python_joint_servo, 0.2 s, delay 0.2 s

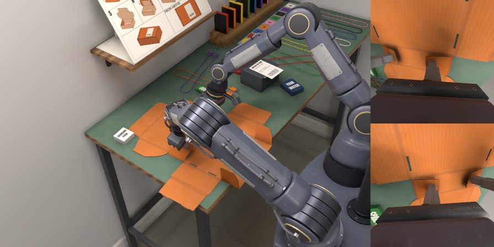R joints -11 48 -5 86 -4 37 6, 571 -92 32, 16 26 -95, -6 97 25, 0. L joints -5 51 12 85 -26 39 29, 568 43 31, 17 -26 -95, 3 97 -25, 0. Torso joints 512. Base. Camera -90 802 1054, 48 -56 -68, -80 -59 -8
right.servo_j([-0.186, 0.830, -0.090, 1.505, -0.064, 0.653, 0.113])
right.gripper.move(0.000)
left.servo_j([-0.091, 0.884, 0.205, 1.487, -0.456, 0.676, 0.511])
left.gripper.move(0.000)
torso.move(0.512)
base.move(0.000, 0.000, 0.000)

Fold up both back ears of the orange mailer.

right.servo_j([-0.166, 0.789, -0.037, 1.502, -0.126, 0.696, 0.167])
left.servo_j([-0.095, 0.853, 0.218, 1.480, -0.446, 0.719, 0.498])
left.gripper.move(0.040)
